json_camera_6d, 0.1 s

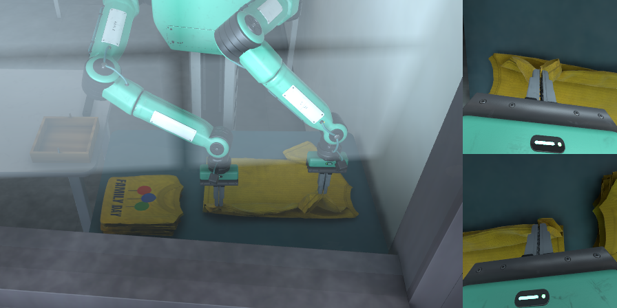R -38 144 1522, -2 86 52, -100 0 -4, 2. L 272 105 1501, -4 85 53, -100 -2 -4, 3. Base. Camera 1230, 3 -72 -69
{"right": {"position": [-0.038, 0.144, 1.522], "rotation": [0.035, 0.516, -0.856, -0.999, 0.000, -0.041], "gripper": 0.002}, "left": {"position": [0.272, 0.105, 1.501], "rotation": [0.026, 0.530, -0.847, -0.999, -0.017, -0.042], "gripper": 0.003}, "base": [0.000, 0.000, 0.000]}

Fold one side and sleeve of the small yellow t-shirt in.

{"right": {"position": [-0.039, 0.140, 1.531], "rotation": [0.036, 0.424, -0.905, -0.999, 0.003, -0.039], "gripper": 0.002}, "left": {"position": [0.272, 0.099, 1.525], "rotation": [0.041, 0.438, -0.898, -0.998, -0.022, -0.056], "gripper": 0.001}, "base": [0.000, 0.000, 0.000]}
